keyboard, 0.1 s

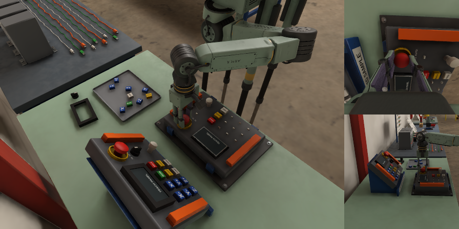R 21 632 505, 0 100 0, 74 0 68, 35. Base. Camera 716, -3 77 63, 100 3 0

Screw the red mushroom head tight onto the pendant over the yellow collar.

> e12 x34
